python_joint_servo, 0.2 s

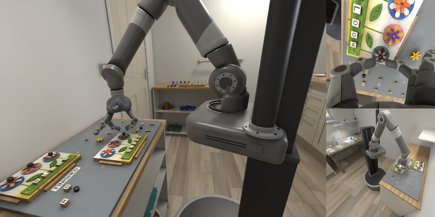R joints -3 26 18 119 -24 43 -16, 498 147 75, 0 -1 -100, 82 57 0, 23, tips 0 -25 158, 30 120 161, 0 22 160, -30 119 162. Torso joints 725. Base. Camera -38 593 401, 52 -79 -32, -84 -54 -5
arm.servo_j([-0.061, 0.452, 0.308, 2.074, -0.425, 0.754, -0.278])
arm.gripper.move(0.023)
arm.move_thumb(0.000, -0.025, 0.158)
arm.move_index(0.030, 0.120, 0.161)
arm.move_middle(0.000, 0.022, 0.160)
arm.move_ring(-0.030, 0.119, 0.162)
torso.move(0.725)
base.move(0.000, 0.000, 0.000)

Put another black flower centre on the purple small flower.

arm.servo_j([-0.015, 0.438, 0.310, 2.087, -0.406, 0.751, -0.317])
arm.move_thumb(0.000, -0.024, 0.159)
arm.move_index(0.030, 0.123, 0.158)
arm.move_ring(-0.030, 0.124, 0.156)
